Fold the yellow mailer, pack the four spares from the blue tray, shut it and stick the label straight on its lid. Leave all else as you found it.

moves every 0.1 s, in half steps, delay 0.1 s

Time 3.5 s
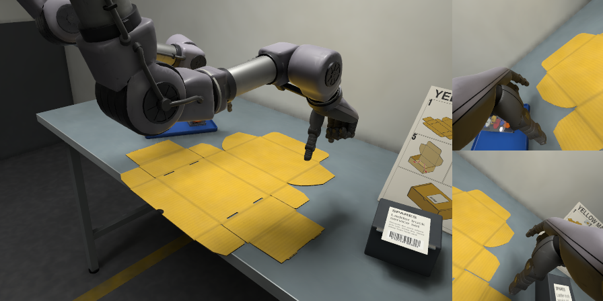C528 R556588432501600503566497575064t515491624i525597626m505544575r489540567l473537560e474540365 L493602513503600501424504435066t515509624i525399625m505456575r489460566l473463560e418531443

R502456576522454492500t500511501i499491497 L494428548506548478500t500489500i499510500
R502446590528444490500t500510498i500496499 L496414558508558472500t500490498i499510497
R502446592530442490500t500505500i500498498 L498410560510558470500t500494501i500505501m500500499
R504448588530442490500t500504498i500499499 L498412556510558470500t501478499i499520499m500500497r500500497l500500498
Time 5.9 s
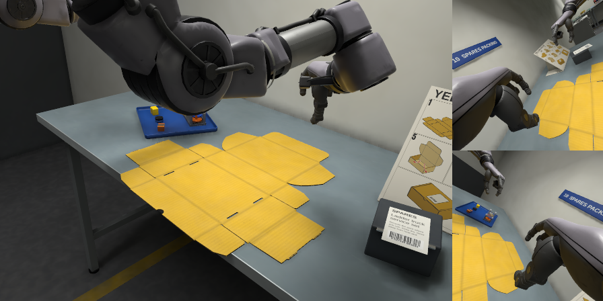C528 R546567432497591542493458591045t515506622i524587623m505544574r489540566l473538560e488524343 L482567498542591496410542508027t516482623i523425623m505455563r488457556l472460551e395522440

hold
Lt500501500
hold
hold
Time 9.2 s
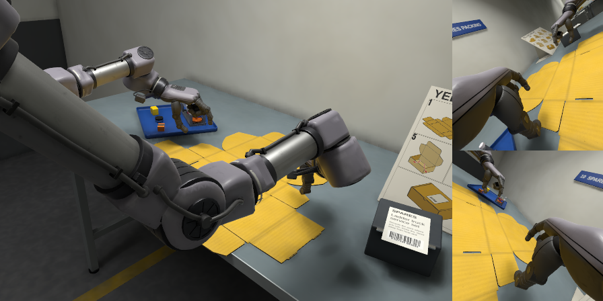C528 R546610432497591542493458590045t515506622i524587623m505544574r489540566l473538560e488567343 L482610498542591496410542508044t515494621i524413623m505456574r489460566l473463559e395564440

R504550496 L502550494
R504554496 L502554494
R502544498 L502544498
R502530500 L500528502
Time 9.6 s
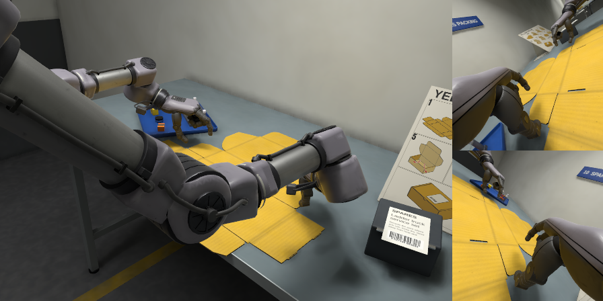C528 R547620432497591542493458590045t515506622i524587623m505544574r489540566l473538560e490565344 L482620498542591496410542508044t515494621i524413623m505456574r489460566l473463559e397562441

R500520500 L500518500
R494510498 L498512494
R488510496500498502500 L496510488
R480510488500494502500 L490510476500506500500t499501500
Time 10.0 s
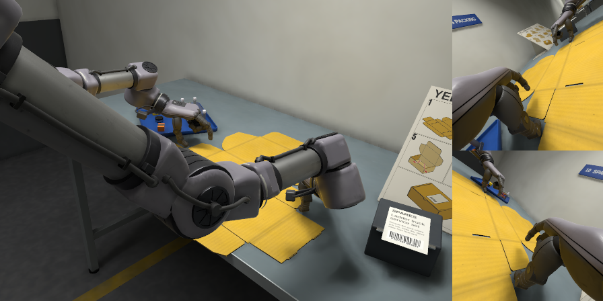C528 R546621432497591542492458590044t514507621i524587623m505544574r489540566l473538560e490564345 L482622497542591496410542508043t514493621i524413623m505456574r489460566l473463559e397562441

R472510478500488500500 L482508464500512500500
R462508464500478500500t502497500 L470508450498522498500t502503501
R454508452500472502500 L460508440498528500500
R452506446500476502500t503494500 L454508436498524500500t504505501
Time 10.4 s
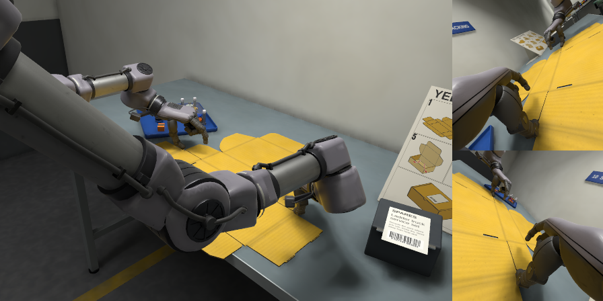C528 R540622426492591541479458588041t513509621i524587623m505544574r489540566l473538560e488568340 L477622489541591491412542522042t512492621i524413623m505456574r489460566l473463559e392567437

R452506444500484502500t503494501 L452508434498516500500
R452508444500480502500t503494501 L450510436498518500500t504506500
R456508450500474502500t502494501 L452510440498524500500t504506500
R468508466500472504500t503492500 L466508456496528500500t505507500
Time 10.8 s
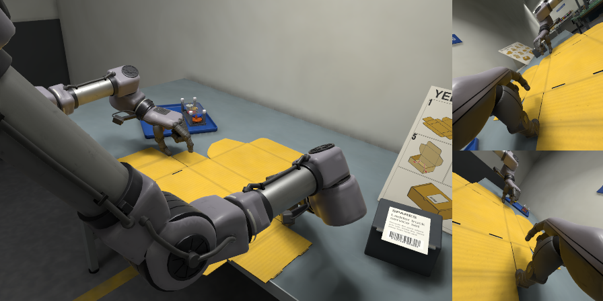C528 R531622416486591540466458584042t514509622i524587623m505544574r489540566l473538560e485573331 L469622477540591486416542534042t513492621i524413623m505456574r489460566l473463559e383574431

R476508476500474504500 L476508468496528500500t505508501
R486508486498484502500t504491500 L486508482t505508501
R490508490498494502500t504491500 L490510488498506502500t505508500
Lt505507500
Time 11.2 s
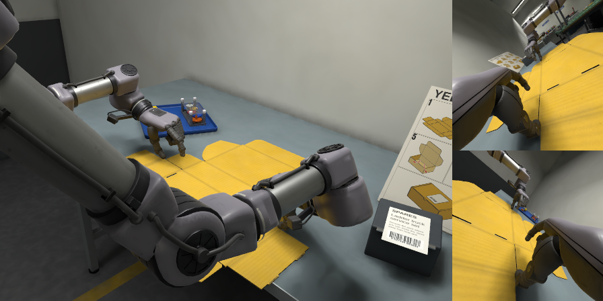C528 R529621414481591537456458579043t515507622i524587623m505544574r489540566l473538560e487571333 L466621474537591481421542545043t514493622i524413623m505456574r489460566l473463559e384573433

Rt503491500 Lt505508500
Rt503491500 L490510492t505508500
R488510488 L484510490
R480510486t503491500 L478510486
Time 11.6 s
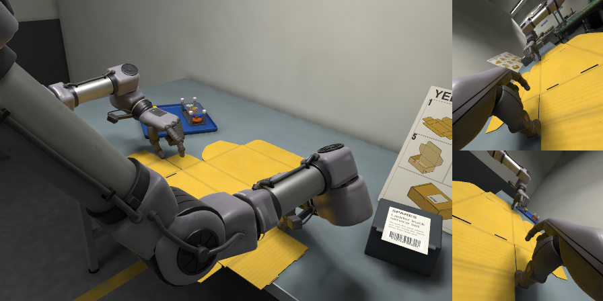C528 R529621414480591537456458579044t515507622i524587623m505544574r489540566l473538560e487571332 L466621474537591480421542545043t516493622i524413623m505456574r489460566l473463559e384573433

R476510486t503491499 L474510486t503509500
R476508488t502497498i500498498 L474508490t501503498i500502498
R490498494t501505492i500495493 L482498500t500497493i500505493
R504486500498500502500t501506493i500492489 L494486510t499497493i500508489
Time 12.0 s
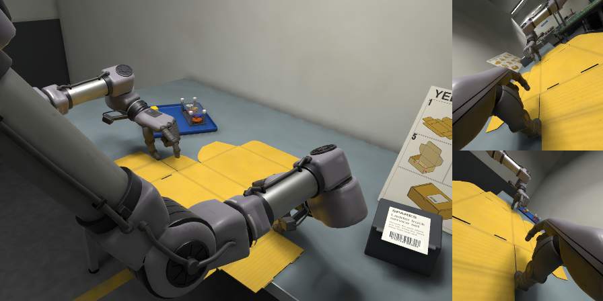C528 R525621412480591537456458580043t516506619i524584620m505544574r489540566l473538560e485573331 L462622472537591480421542545041t517492620i524416620m505456574r489460566l473463559e381574432

R516488510492494496500t500507492i500496493 L508488518504504508500t499495493i500504493
R520502514486488490500t500506493i500496494 L514500520510508516500t499495493i500504494
R518512514482486488500t500503500i500498500 L514510520512510518500t500495494
R514516510480486486500t500511499i499489497m500500498r500501498l500500498 L510516518512510520500t500494500i500506498m500500499r500500499
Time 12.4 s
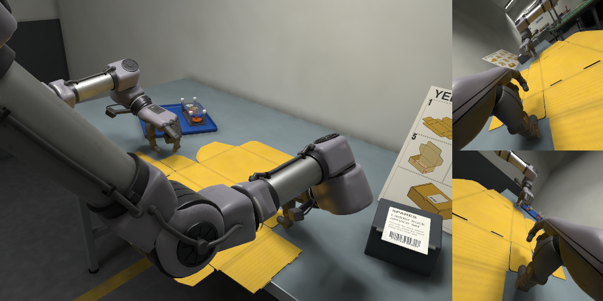C528 R529621414483595527449468579031t516514610i524578611m505544574r489540566l473538560e488569338 L464621476527595483420532551031t516486610i524422610m505456574r489460566l473463559e387571435

R514514510480486486500t500501499i500501500m500499500r500501500l500499500 L510516518512510520500t500500499i500501499m500500501r500500501
R514512510482486488500t500507497i500495498m500500498r500500499l500500499 L510514518512508518500t500497498i500503498m500500499r500500499
R510506508488492492500t499496497i500504499m500500501r500500501l500500501 L508508510508506512500t499501498i500498500m500500501r500500501
Ri500502499
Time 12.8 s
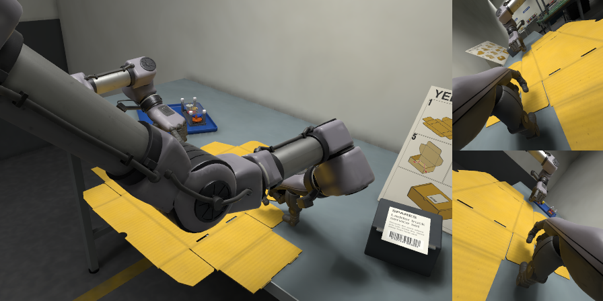C528 R532624416489598514439482577024t516520609i523573610m505544573r489540565l473538559e491562348 L466624480515598489420518557027t516483609i523425609m505456574r489460566l473463559e396565437

Rt500496499r500500501 Li500498501
Lt500501500
R500502500 L500502500
R500514498 L500512496
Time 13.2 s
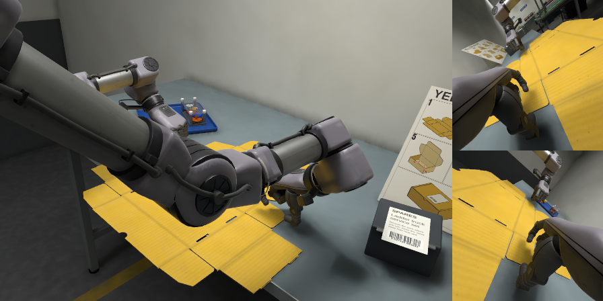C528 R532624416489598514439483578029t516516608i524577610m505544574r489540566l473538559e491562348 L465624480514598490420518558029t515484609i524423610m505456575r489460567l473463559e397565437

R498524494500498500500 L498522490
R496522496 L498522490
R498516500 L502516496
R494508506 L506508496
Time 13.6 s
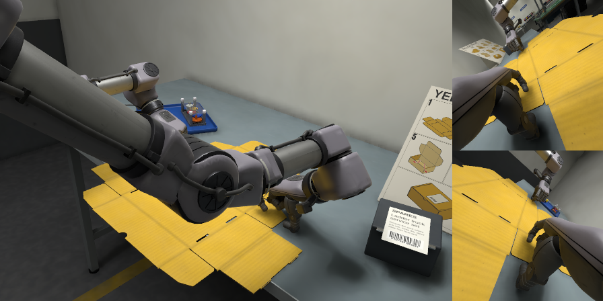C528 R532628415489599513439483577029t517516608i524577610m505544574r489540566l473538559e492561349 L465628479514598490420517558029t516484608i524423610m505456575r489460567l473463559e397566436

R488506510 L510508490
R484506512t498500500 L510508484
R484506510 L512508484
R488506504 L508506486
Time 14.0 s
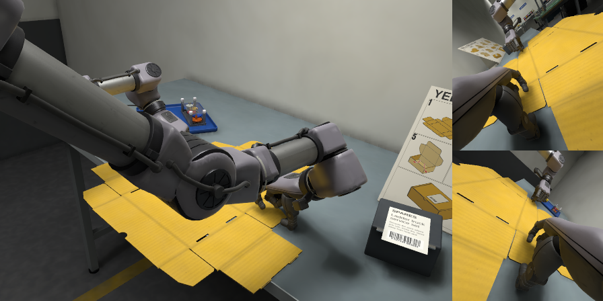C528 R530628417490599513439483577030t516515608i524577610m505544574r489540566l473538559e490561350 L467628477514599490420517558029t516485608i524423610m505456575r489460567l473463559e398566435

R492504502 Lt499499501
R492498502t499501501 L500500492
R492490502 L500492492
R492482502t500502500 L502482492
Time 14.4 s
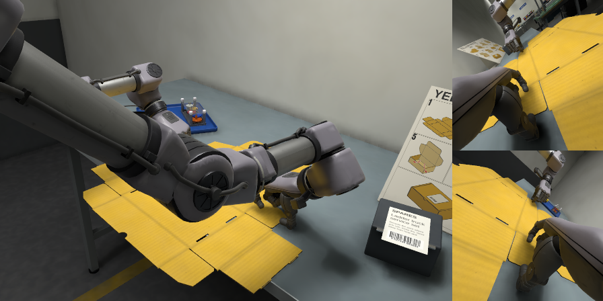C528 R529627417490599513439483577031t514514609i524577610m505544574r489540566l473538559e489562349 L467627476514599490420517558031t514486609i524423610m505456575r489460567l473463559e398567434

R492474504t501503499 L506474494t501498499
R492472508 L510472494t501497499
R488470512t501504498 L512470490t501496498
R486470514t502504498 L514470486
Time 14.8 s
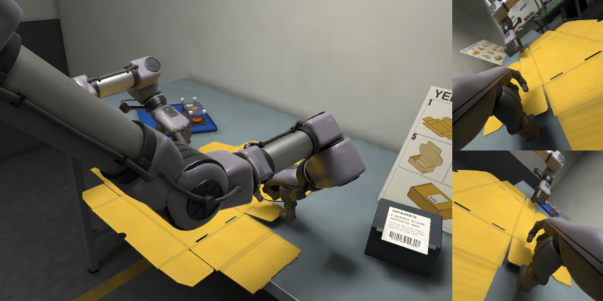C528 R529621418490599513439483577031t514514609i524577610m505544574r489540566l473538559e488564348 L468622476514599490420517558031t515486610i524423610m505456575r489460567l473463559e397568433

R482472516t502505498 L516472484
R480476518 L520474480t500495498
R476482520 L522480478t500495498
R470494526504500504500t501505499 L526494472496500496500
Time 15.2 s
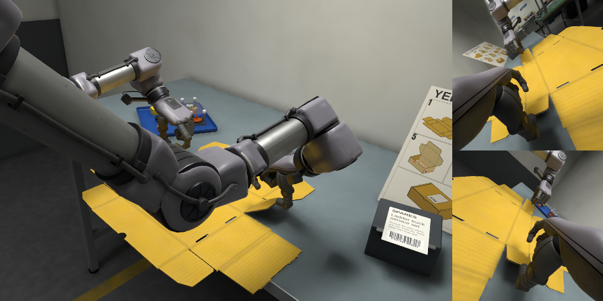C528 R526615420490599513438484577030t516515608i524577610m505544574r489540566l473538559e485565349 L471615473513599491420516558030t516485608i524423610m505456575r489460567l473463559e398568431

R462506532508502508500t500505499 L534506464494498492500t499495499
R452512540514508514500 L544512454488492484500
R442520544520514518500t496506499 L550520446484486478500
R496502494500500500500 L496502494500500500500
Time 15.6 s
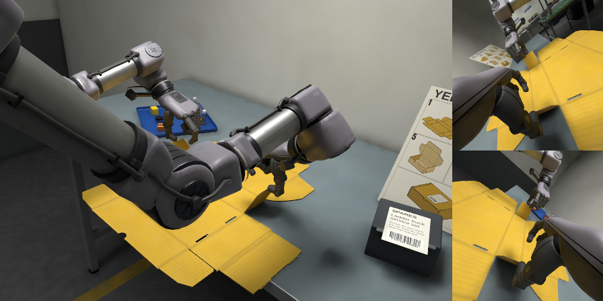C528 R521610428486597520444476579023t522522605i524577610m505544574r489540566l473538559e482566350 L479610468521597487419525553023t522478605i524423610m505456575r489460567l473463559e399570427

R514508476492494494500 L480506508504504506500t492503503
Rt495493503 Lt496502501
Rt499495502 Lt498503501
Rt500496501
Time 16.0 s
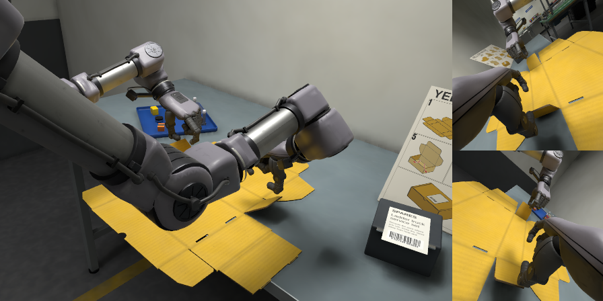C528 R523611425488598516441480578026t514519608i524577610m505544574r489540566l473538560e483566350 L476610470518598489419521554027t513482608i524423610m505456575r489460567l473463559e400570428

Rt501497500 Lt500503501
Lt501502501
R512502488502502502500 L484504514498500498500t502502500
R530506466504504504500 L460508532496500498500
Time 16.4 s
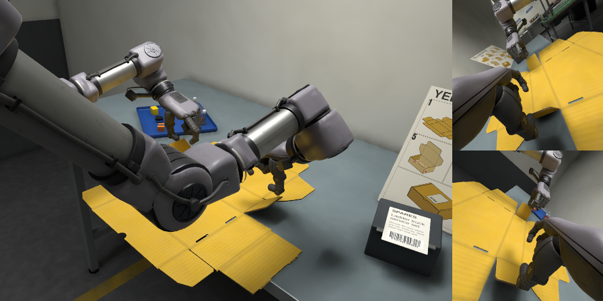C528 R524611424488598517442479578029t515516608i524577610m505544574r489540566l473538560e484566349 L475611471519598488419522554030t514485609i524423610m505456575r489460567l473463559e398570429

R536520458506502504500 L452522538496500498500t501500500
R530538464506500504500 L462540532498500496500t501499500
R514550478504500504500 L480550514498500496500
R496550498 L498548494498500496500
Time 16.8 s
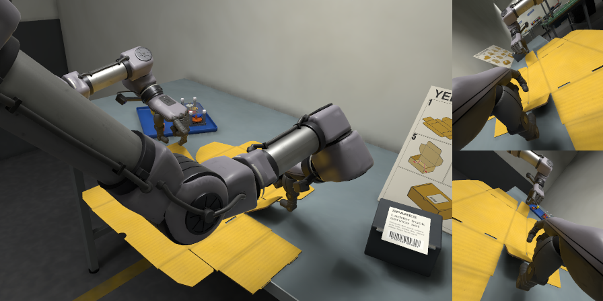C528 R530618417485597521443474578029t515516608i524577610m505544574r489540566l473538560e489565344 L467618477521597486420525554029t515484609i524423610m505456575r489460567l473463559e393569435

R478532516502500502500 L516532478498500498500
R466510526 L528510468
R466492528 L532492468
R478482522 L524482478
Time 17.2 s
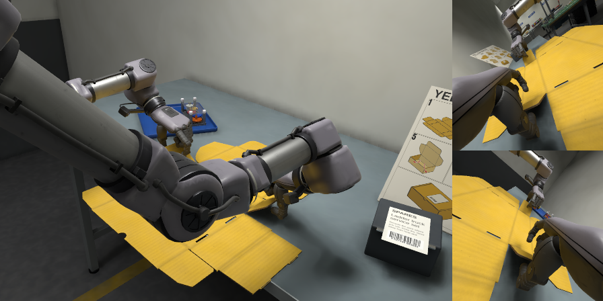C528 R524621421484596522443473578029t515516608i524577610m505544574r489540566l473538560e485567346 L472621471522596485420526554029t516484608i524423610m505456575r489460567l473463559e396570431

R484478522502502500500 L522478486500498498500
R486478524502504502500 L524478488498496496500
R482482530506506504500 L530482484496494494500
R480484534510508506500 L534484482494492492500
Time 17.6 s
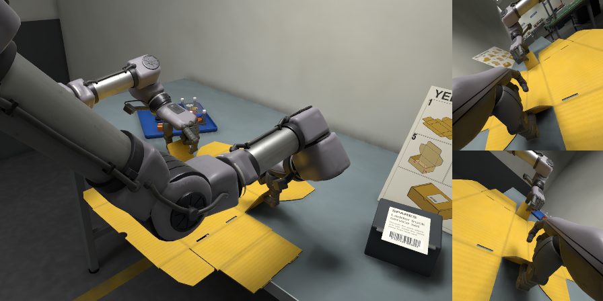C528 R520617427483596524446471579029t515516608i524577610m505544574r489540566l473538560e482568348 L477617468525596484419529551029t516484609i524423610m505456575r489460567l473463559e398571428

R476490536512510508500 L538490478492490488500
R474500536514512510500 L538500474492488484500
R472512536518514510500 L536512474490486482500
R474522530520518510500t501501500 L530522476490482480500
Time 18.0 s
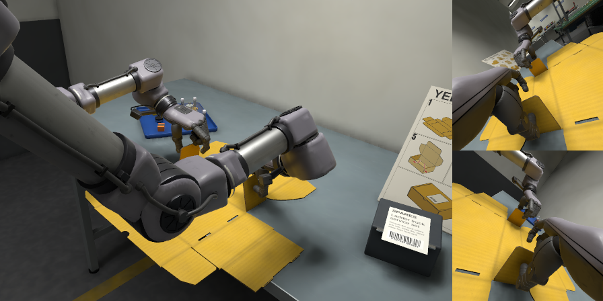C528 R515615435480591535455459579031t515515608i524577610m505545575r489540566l473538560e478570348 L486615463536591481419540542031t516486609i524423610m505455576r489460567l473463559e398572424

R478530524518516510500 L526532478492484482500
R484528514512512506500 L518528482494488486500t499499500
R490520512508508504500 L512520492496492492500
R492514508 L506514496
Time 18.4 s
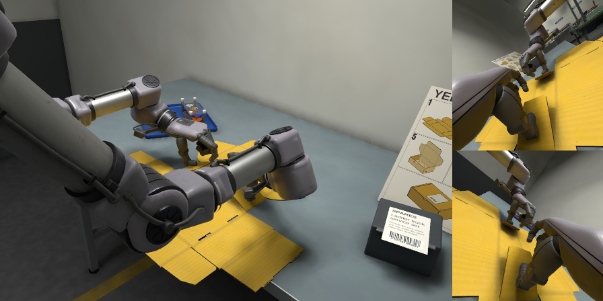C528 R511621439479586546465450579029t516516608i524577610m505544574r489540566l473538560e475572347 L490621459546586481420550532029t515484608i524423610m505456575r489460567l473463559e397574421

R496508504t500500501 L504508498
Rt499500501
hold
hold
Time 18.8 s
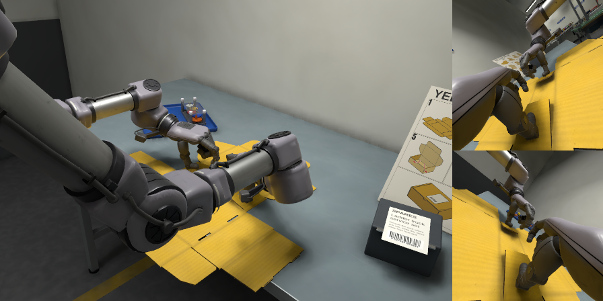C528 R511622440479586546465449579029t516516609i524577610m505544574r489540566l473538560e475572347 L491622459547586481420550532029t515484608i524423610m505456575r489460567l473463559e397574421

R498500498 L498498498
R496490486496496498500 L486490494502504502500
R492480472494492496500 L474480490504508506500t501497500i500502500
R492474460492492496500 L462476490504508508500t501493500i500505500
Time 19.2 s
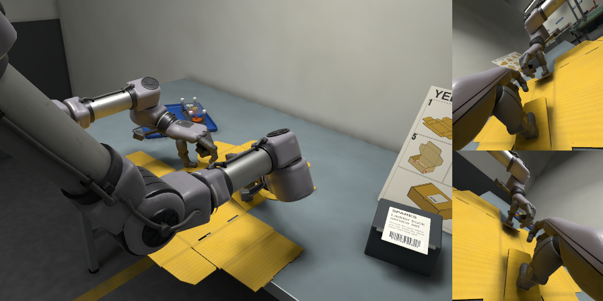C528 R510619437479587544462451579029t515516609i524577610m505544574r489540566l473538560e473573345 L488620458544588481420548535028t515483608i524424610m505456575r489460567l473463559e396576419

R488474450492492496500t500497502i500502502 L456474488502510508500
R462482444500494500500t500493506i500506507 L468488474502510506500t500496500i499505500
R434492436506498504500t500489510i500505508 L486500458502508504500t500498500i500505500
R422498426510500508500t500492508i500505507 L496506444502510502500i500505500
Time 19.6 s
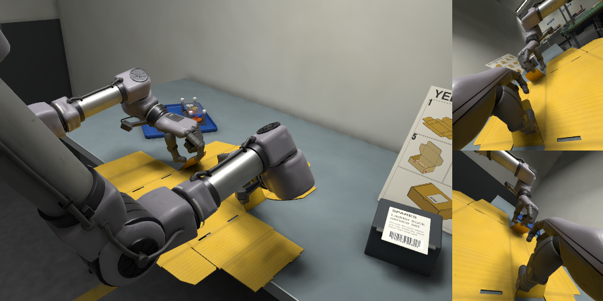C528 R502615425479588542459453578038t515510615i524582616m505544574r489540566l473538560e465580335 L481616453539590480420544541018t516477608i523430610m505456575r489460567l473463559e392579414

R426496420514502508500t500498503 L496510444502512504500t500499500i500505500
R432494420518508508500 L500508448500512504500t500498500i500505500
R432496416522514510500 L500508448500514504500t500497500i500505500
R432498412524520510500 L496512448500516506500t500497500i500505500
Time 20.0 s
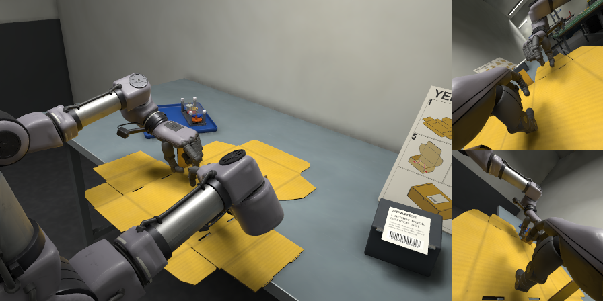C528 R487614408477581554466441574041t515508618i524584620m505544574r489540566l473538560e449586311 L481618441535591478423541549013t516475608i522436610m505456575r489460567l473463559e393580406

R436496410524524510500 L496514450500516508500t500497500i500505500
R440496412526526512500 L498516452500518508500t500497500i500505500
R440500412528526512500 L498518454498518508500t500496500i500505500
R438518418528526508500 L500524470498512506500t500496500i500505500
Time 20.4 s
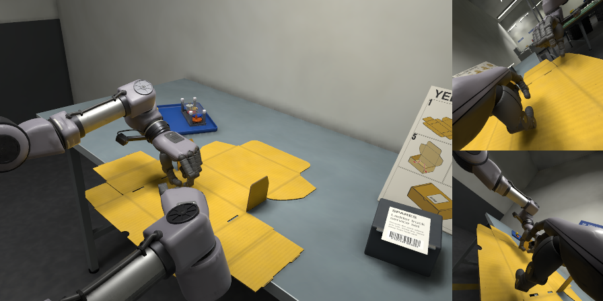C528 R473612390483568572484427566041t515508618i524584620m505544574r489540566l473538560e435581281 L479622430527593473428537558006t516471609i522442610m505456575r489460567l473463559e397580401

R440538430526526506500 L500532490t500496500i500505500
R458558458516518504500 L500532502t500496500i500506500
R482562488506508502500 L500528504t500496500
R504546512 L502530500t499496500
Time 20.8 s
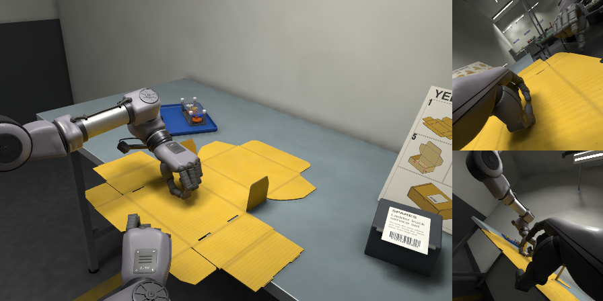C528 R464622381492558581494418558041t515508618i524584620m505544574r489540566l473538560e429576272 L479627429524593473428536560000t518464607i521449610m505456575r489460567l473463559e398579402

R520526520 L502536494t497497501
R530506526 L502536490t496497501i500501499
R534488528 Lt496497502
R524468516496496500500 Lt496501501
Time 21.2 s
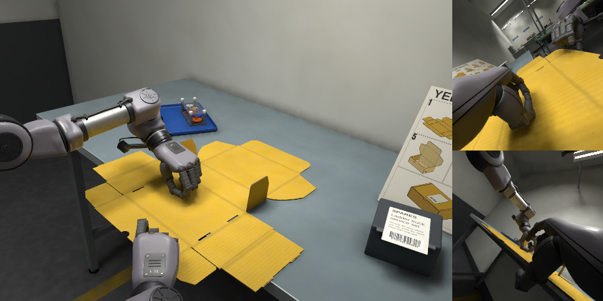C528 R469625387491558581494418557041t515508618i524584620m505544574r489540566l473538560e432580279 L478627431523594475427533560000t520459607i521448611m505456575r489460567l473463559e398579401

R512452504494492498500 Lt496500500i500505497m500500498r500500498l500499499
R510444504492488498500 Lm500500497r500500497l500500498
R516442514488482498500t500501500 Lt496500501m500500497r500500497l500500498
R524446524486478496500 Lm500500497r500500497l500500498
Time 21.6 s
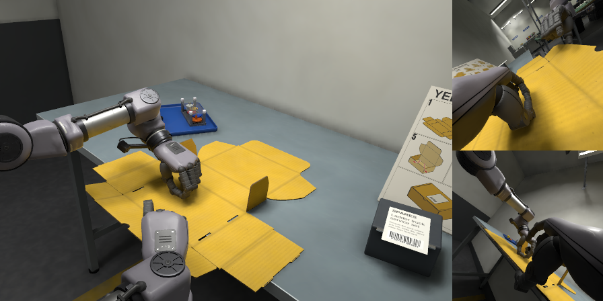C528 R471615389484563576488422561044t516505619i524584620m505544574r489540566l473538560e434580280 L479627430523594476427533560000t520459606i521449610m505456572r489460564l473463557e398579401

R528454532484474494500t499504499 Lm500500497l500499498
R534462538482472492500t498505499 Li500504498m500500497r500499498
R536472542482472492500t497505499 Li500503498r500499498l500499499
R538484544486476494500t496504499
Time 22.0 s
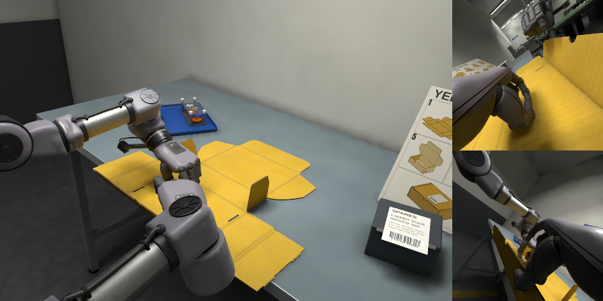C528 R476607396474572564472431567042t518507618i524584620m505544574r489540566l473538560e443585292 L479627430523594476427533560000t519459606i521449610m505456569r489459561l473462556e398579401

R540494544490478494500 Ll500500499
R538506540492484494500t495503499 Lt496500501
R536514538492488494500
R528522530494494496500 Lt498502501
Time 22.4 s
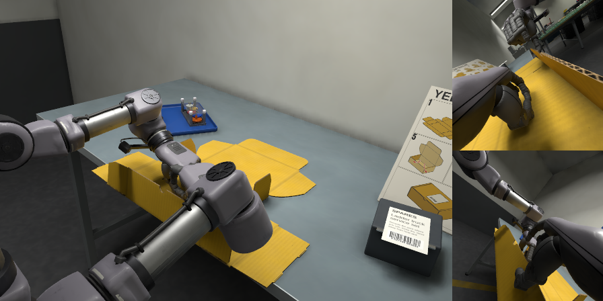C528 R484608405469578555462437568039t516510617i524584620m505544574r489540566l473538560e452586308 L480628430524594476428534560000t516458606i521448610m505456568r488459560l473462555e399579401

R518524522496498498500t496501500
R510524516496500498500t496499501 L490530488
R506520510496500496500
Rt498496501
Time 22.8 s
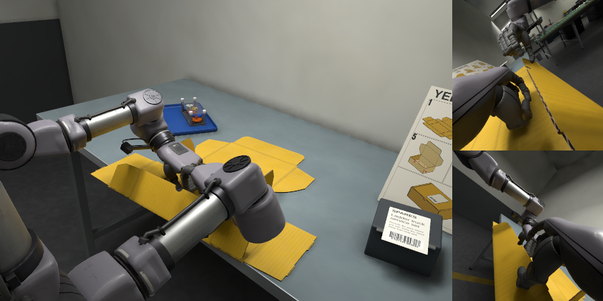C528 R487612409470580552460440570036t514513617i524584620m505544574r489540566l473538560e455586314 L481628430524594475428534560000t515457605i521447610m505456568r488459560l473462555e399579402

Rt498495501
Rt499494501
Rt499493501
Rt499493501
R492508496t499493501 L486530488 B501499500
R484508494t499493500 L480530486 B504497500
